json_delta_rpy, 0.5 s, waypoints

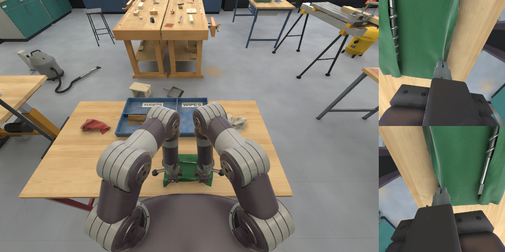R 301 -73 826, 1 0 -100, 100 1 1, 2. L 301 82 827, 0 0 -100, -100 -1 0, 2. Base. Head 0 52. Camera 19 0 1674, 61 0 -79, 0 -100 0

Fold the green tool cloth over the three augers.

{"right": {"position": {"x": 30.9, "y": 0.3, "z": 46.8}, "rotation": {"roll": -0.8, "pitch": 2.7, "yaw": 0.0}, "grip": 0.00}, "left": {"position": {"x": 30.0, "y": -0.8, "z": 46.1}, "rotation": {"roll": 1.1, "pitch": 2.7, "yaw": 0.0}, "grip": 0.00}, "base": {"forward": -0.1, "left": 0.2, "turn_left": 0.0}}
